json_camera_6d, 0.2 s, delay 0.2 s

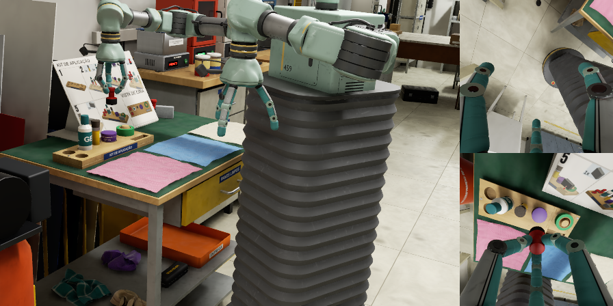R -385 -207 1778, -6 95 30, 63 -20 75, 20, tips 0 -16 146, 16 9 146, -17 10 147. L 19 -68 1247, -6 95 31, -54 -29 79, 142, tips 0 82 147, 71 -41 147, -71 -41 147. Base. Camera 1382, 6 -95 -31
{"right": {"position": [-0.385, -0.207, 1.778], "rotation": [-0.778, -0.234, 0.583, 0.626, -0.202, 0.754], "gripper": 0.020, "thumb": [0.000, -0.016, 0.146], "index": [0.016, 0.009, 0.146], "middle": [-0.017, 0.010, 0.147]}, "left": {"position": [0.019, -0.068, 1.247], "rotation": [-0.836, 0.119, -0.535, -0.545, -0.291, 0.787], "gripper": 0.142, "thumb": [0.000, 0.082, 0.147], "index": [0.071, -0.041, 0.147], "middle": [-0.071, -0.041, 0.147]}, "base": [0.000, 0.000, 0.000]}

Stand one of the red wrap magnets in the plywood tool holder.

{"right": {"position": [-0.439, -0.191, 1.704], "rotation": [-0.782, -0.236, 0.577, 0.621, -0.204, 0.757], "gripper": 0.006, "thumb": [0.000, -0.004, 0.141], "index": [0.001, 0.001, 0.138], "middle": [0.000, 0.000, 0.138]}, "left": {"position": [0.020, -0.068, 1.247], "rotation": [-0.836, 0.119, -0.536, -0.545, -0.291, 0.786], "gripper": 0.142, "thumb": [0.000, 0.082, 0.147], "index": [0.071, -0.041, 0.147], "middle": [-0.071, -0.041, 0.147]}, "base": [0.000, 0.000, 0.000]}
